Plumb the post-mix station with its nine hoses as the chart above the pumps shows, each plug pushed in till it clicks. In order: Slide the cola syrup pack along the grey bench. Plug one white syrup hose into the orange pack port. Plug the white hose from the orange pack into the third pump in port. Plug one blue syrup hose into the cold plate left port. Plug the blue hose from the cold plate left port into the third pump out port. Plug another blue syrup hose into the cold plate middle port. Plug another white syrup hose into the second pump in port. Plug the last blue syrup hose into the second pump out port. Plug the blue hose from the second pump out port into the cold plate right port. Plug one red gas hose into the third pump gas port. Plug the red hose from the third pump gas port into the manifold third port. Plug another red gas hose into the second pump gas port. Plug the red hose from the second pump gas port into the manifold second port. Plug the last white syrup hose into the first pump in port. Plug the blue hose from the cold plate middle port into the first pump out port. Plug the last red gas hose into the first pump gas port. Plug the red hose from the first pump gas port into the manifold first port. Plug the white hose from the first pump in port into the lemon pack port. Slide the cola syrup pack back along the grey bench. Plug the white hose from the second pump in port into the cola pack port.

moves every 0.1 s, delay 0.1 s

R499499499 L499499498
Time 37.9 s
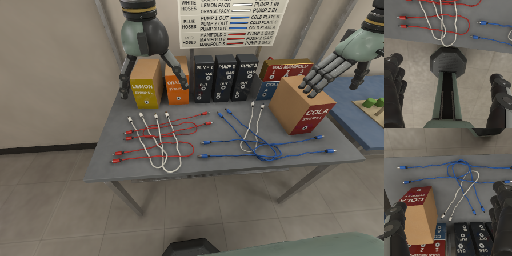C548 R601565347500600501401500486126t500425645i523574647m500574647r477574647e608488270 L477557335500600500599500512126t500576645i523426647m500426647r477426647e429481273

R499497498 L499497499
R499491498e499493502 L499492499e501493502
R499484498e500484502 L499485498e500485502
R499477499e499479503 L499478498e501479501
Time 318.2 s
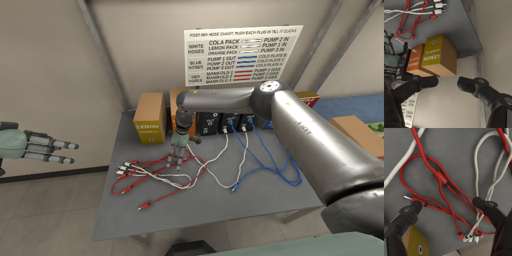C548 R483665355480597484486481403077t500451645i523601630m500545647r477598633e551563327 L390602325531574560411500546025t500522629i523399630m500479630r477399631e357549207

hold
hold
R501499499
R504493498501499500500t500501500m500497497
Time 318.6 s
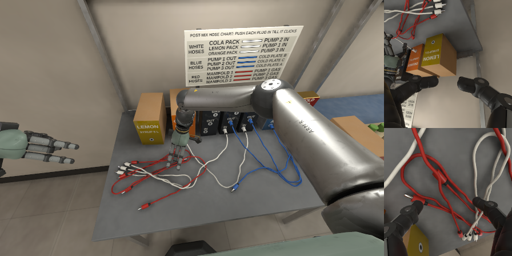C548 R483664355480597484486481403076t500452645i523601630m500545647r477598633e552561327 L390603325531574559411500546025t500522629i523399630m500479630r477399631e357549207

R508482496501497500500t500505497m500493493
R514482493501492500500t500508492m500490488
R519493490502486500500t500510489m500490487
R521504488502482500500t500510486m500490490
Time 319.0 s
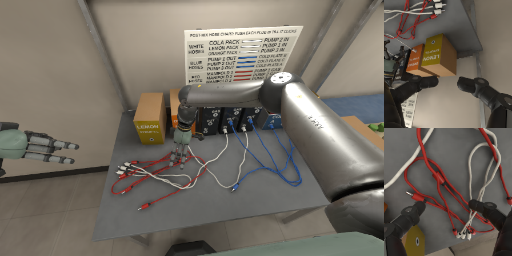C548 R487659353481597484494483402061t500458641i523601630m500536638r477598633e556557327 L390603325531574560411500546025t500522629i523399630m500479630r477399631e357549207

R522507487503481500500t500510489m500490495
R522505487503481500500t500508493m500490498
R523502487502481500500m500495500
R522502487502481501500t500503500m500495500
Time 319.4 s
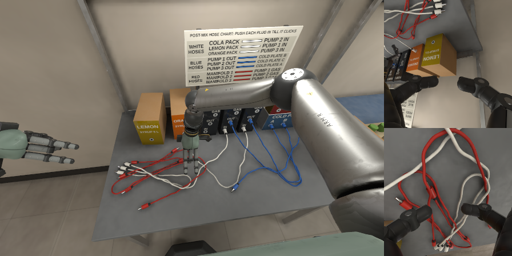C548 R496662348486598484522487403037t500470629i523601630m500524631r477598633e562555327 L390603325531574560411500546025t500522629i523399630m500479630r477399631e357549207

R522504486503481501500t500503501m500497500
R523504486503481501500t500506502
R524502488502482501500t500505500i500501499m500497499r500504496
R522505488502482502500t500510497i500499501m500487494r500502498
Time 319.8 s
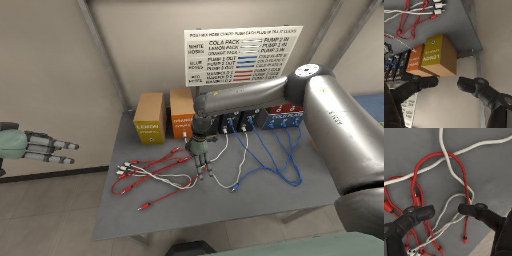C548 R505663343489598484548491413030t500474629i523601630m500521631r477598633e569552327 L390603325531574560411500546025t500522629i523399630m500479630r477399631e357549207

R520513487502482502500t500501500i500501499m500499500r500505496
R514519488501487501500t500501500m500498500
R506523491500493500500t500499501i500502498m500506503r500504497e494511501
R500518494500497500500t500500501i500503498r500504497e492509501 Le499500502
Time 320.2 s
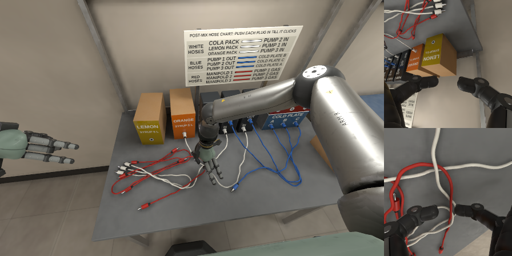C548 R512669338491598484567495426021t500478628i523601631m500516629r477600631e574552326 L390602325531574560411500546025t500522629i523399630m500479630r477399631e357549208

R499507497r500502498
Ri500502498
hold
Rm500501500r500502498
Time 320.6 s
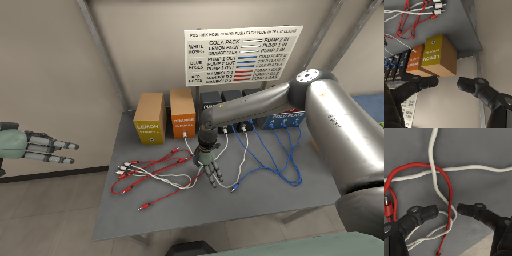C548 R512673337491598484568494427025t500478629i523602629m500520630r477601631e572555326 L390603325531574559411500546025t500522629i523399630m500479630r477399631e357549207

R502502500500499500500t500505500m500497500r500502498
R505507499499497499500t500503499i500499501m500496499
R507512498497495498500t500510495i500495504m500486493r500499500
R507513498497494497500t500502500i500499500m500499500r500502498e490516501
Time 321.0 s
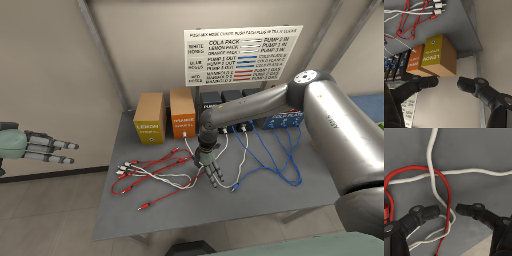C548 R513675337493598483570493429019t500480629i523602629m500517630r477600632e572556327 L390602325531574560411500546025t500522629i523399630m500479630r477399631e357549207

R506514498498495497500t500503499i500499500m500495499e493517499
R504514498499497498500t500508496i500497503m500487494r500501499
R503513499499498499500t500499501i500502498m500503502r500504496
R502511499m500506503
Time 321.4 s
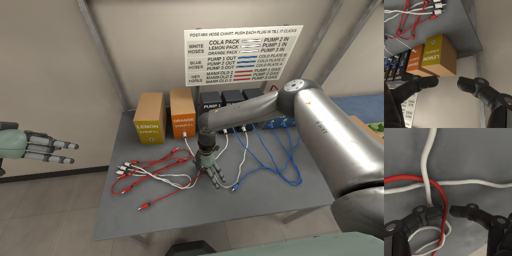C548 R515681336497598479574488434002t500487626i523600631m500506626r477598633e568561326 L390602325531574560411500546025t500522629i523399630m500479630r477399631e357549207

R502508498t500495503r500507494
R501504499t500496503
Rt500496503i500500501r500504496
hold
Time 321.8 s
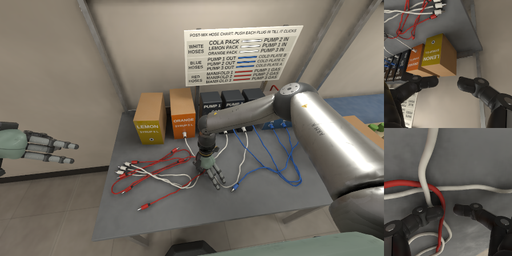C548 R515684337498598479574488434013t500485627i523602629m500515630r477602630e567564327 L390602325531574560411500546025t500522629i523399630m500479630r477399631e357549208

Rt500495504i500500501
Rt500502502m500497500
Rt500503502m500496501
Rt500503502m500496501
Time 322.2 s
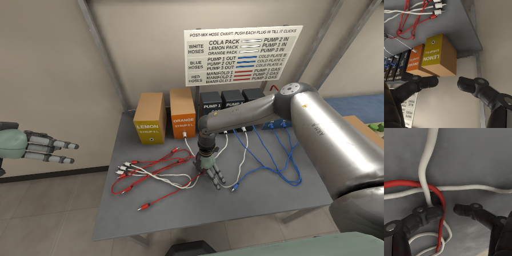C548 R515684337497598479574488434011t500486627i523602630m500514630r477602629e567564327 L390602325531574560411500546025t500522629i523399630m500479630r477399631e357549208

Rt500503501i500501499m500495500
Rm500495500
Rt500502502m500495500
Rt500502502m500495500
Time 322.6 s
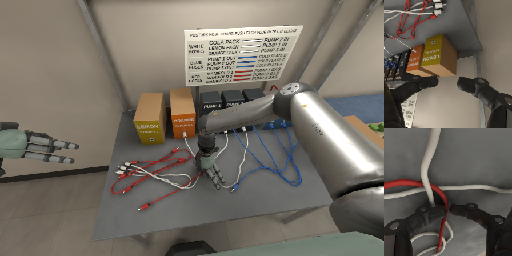C548 R515684337497598479574488434002t500489627i523601631m500509631r477602629e567564326 L390602325531574560411500546025t500522629i523399630m500479630r477399631e357549208

Rt500503502m500495500
Rt500503501m500494500
Rt500498500m500494499
Rt500504497i500501499m500491494r500499501
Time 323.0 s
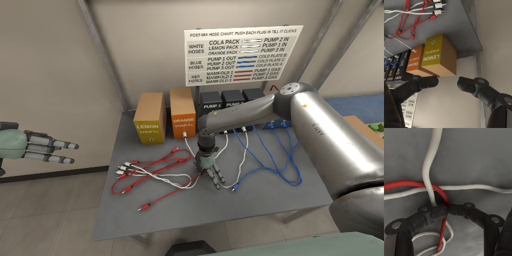C548 R515684337497598479574488434000t500491629i523601631m500506632r477602629e567564327 L390602325531574560411500546025t500522629i523399630m500479630r477399631e357549208

Rt500512492i500498501m500479484r500497503
Rt500520486i500496504m500471473r500494505
Rt500522484i500494505m500469470r500494505
Ri500494504r500494505
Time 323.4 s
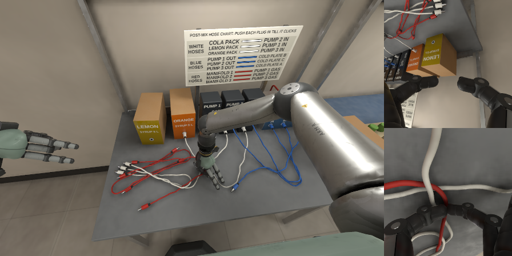C548 R515684337497598479574488434000t500491629i523597634m500505632r477599632e567564327 L390602325531574560411500546025t500522629i523399630m500479630r477399631e357549208

Ri500494504m500469470r500494505
Rt500519485i500495504m500471473r500493505
Ri500493504r500493504
Rm500471473r500493504
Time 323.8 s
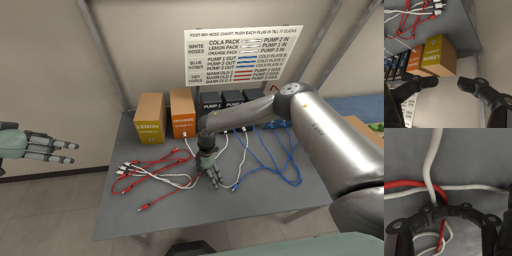C548 R515684337498598479574488434000t500493628i523591639m500502630r477591638e567564327 L390602325531574560411500546025t500522629i523399630m500479630r477399631e357549208

Rr500493504
Ri500495502r500493504
Ri500495503r500493504
Ri500495503r500494503
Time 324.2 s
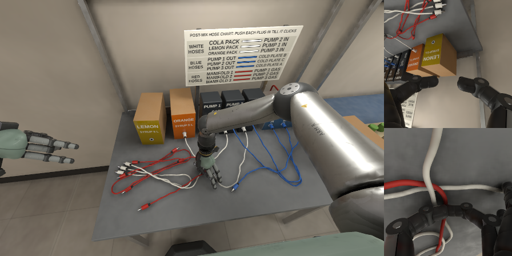C548 R515684337498598479574488434000t500493628i523583642m500503630r477583643e567564327 L390602325531574560411500546025t500522629i523399630m500479630r477399631e357549208

Ri500495502
Ri500497501
Ri500497501r500498500
Ri500496502r500499500
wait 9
R501500499t500516487i500499500m500474477r500503499
R501499499t500505495i500510495m500490491r500513493
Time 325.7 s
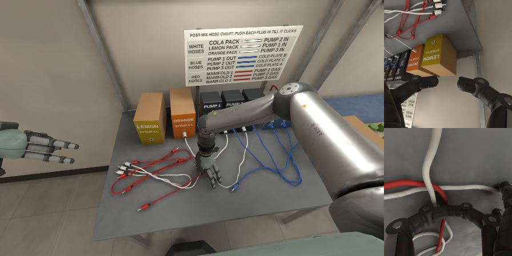C548 R515684337498598479574487434000t500493628i523581644m500503630r477578645e567564327 L390602325531574560411500546025t500522629i523399630m500479630r477399631e357549208

R501498499t500493500i500511494m500508499r500515491
Rt500490501i500519487m500514501r500518489
Rt500489502i500514489r500515489
Rt500489503i500510492r500510492
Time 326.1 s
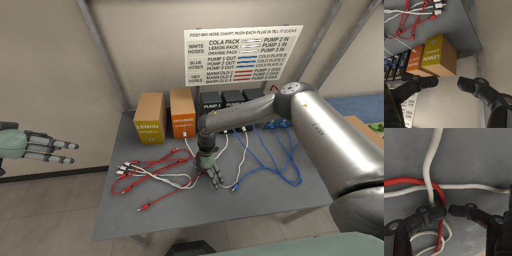C548 R515683336498598479574488434006t500488627i523595635m500511630r477596635e567563326 L390602325531574560411500546025t500522629i523399630m500479630r477399631e357549208

Rt500491502i500505496
Rt500492502r500502498
Rr500502498
hold
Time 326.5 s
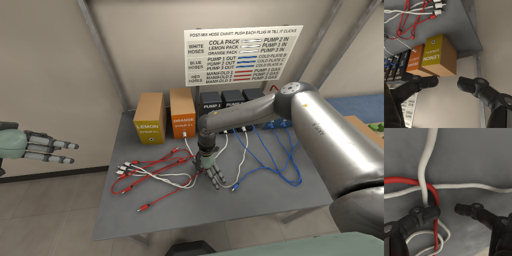C548 R515683337498598479574488434019t500480628i523603629m500517631r477598633e567563327 L390602325531574560411500546025t500522629i523399630m500479630r477399631e357549208

Rt500497502
Rt500498503r500502498
R501502499501500501500t500499503
R500504500t500500503
R501505499501500502500r500504497
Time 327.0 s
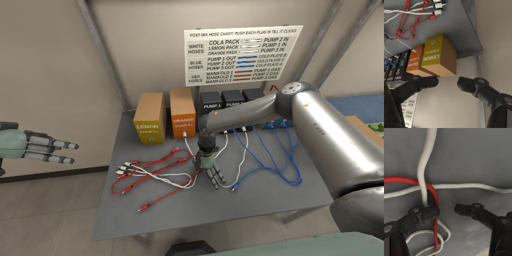C548 R515683337497598480574489434019t500480628i523603629m500517631r477596635e568563327 L390602325531574560411500546025t500522629i523399630m500479630r477399631e357549208

R501506499501500502500
R502506498t500498503
Rt500497504r500504496
Rr500504496
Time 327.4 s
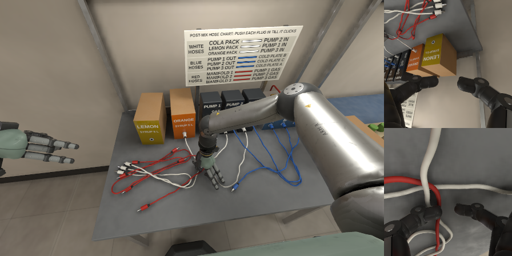C548 R514684338494598482574492434016t500483627i523603629m500517631r477599632e569564327 L390602325531574560411500546025t500522629i523399630m500479630r477399631e357549208

hold
Rt500497503m500498500
Rt500502502m500495500
hold
Rt500502502m500495500
Rt500502502m500495500
Rm500495500
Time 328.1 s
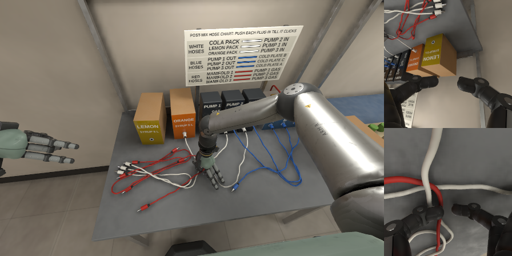C548 R514684338494598482574492434009t500486627i523603629m500512631r477599633e569564326 L390602325531574560411500546025t500522629i523399630m500479630r477399631e357549208

Rt500501502m500495500
Rt500496502m500495500
Rm500495500
Rm500495500
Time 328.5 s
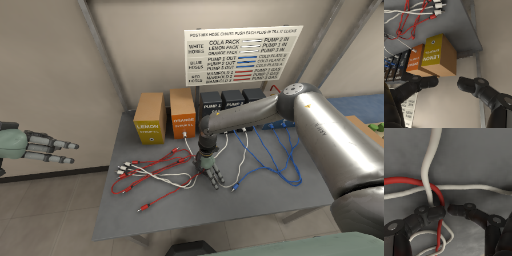C548 R514684337494598482574492434001t500487626i523603629m500506631r477599633e569564326 L390602325531574560411500546025t500522629i523399630m500479630r477399631e357549208

Rt500498503m500499500
Rt500501502i500499501m500497498r500503498
Rt500503502i500495504m500496497r500499501
Ri500493506m500496497r500496503
Ri500493505r500494505
